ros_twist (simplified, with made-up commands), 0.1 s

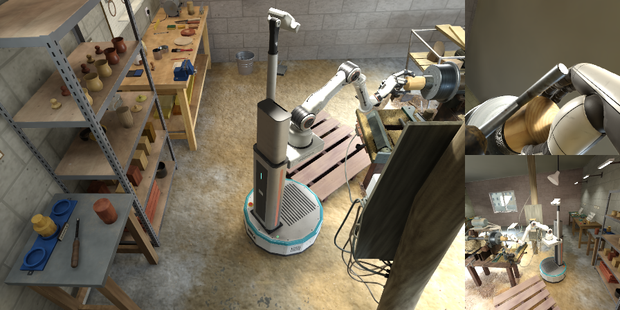R 848 -150 311, 79 -61 3, 18 28 94, 80, tips 22 13 177, 34 115 178, 9 115 178, -14 61 80, -31 59 72. Base. Camera -950 -908 1387, 34 60 -72, 84 -54 -5

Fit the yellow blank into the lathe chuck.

twist: {linear: {x: 0.019, y: -0.013, z: 0.000}, angular: {x: 0.00, y: 0.00, z: 0.00}}
gripper: {position: 0.065}
thumb: {thumb_x: 0.000, thumb_y: 0.000, thumb_z: 0.000}
index: {index_x: 0.000, index_y: 0.000, index_z: 0.000}
middle: {middle_x: 0.000, middle_y: 0.000, middle_z: 0.000}
ring: {ring_x: 0.000, ring_y: 0.000, ring_z: 0.000}
little: {little_x: 0.000, little_y: 0.000, little_z: 0.000}
cmd_vel: {linear: {x: 0.000, y: 0.000}, angular: {z: 0.00}}
